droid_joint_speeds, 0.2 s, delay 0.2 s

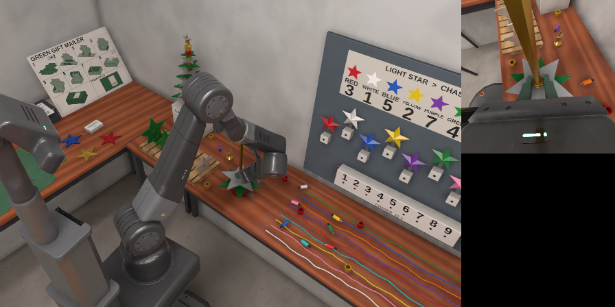R joints 26 41 91 50 67 55, 495 -85 95, 22 67 -71, 95 -32 -1, 22. Torso joints 427. Base. Camera -365 -581 1112, 62 39 -68, 53 -85 0

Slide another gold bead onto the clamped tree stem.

[0.00, 0.01, 0.00, 0.00, 0.00, 0.00, 1.00, 0.000, 0.000, 0.000, 0.00]
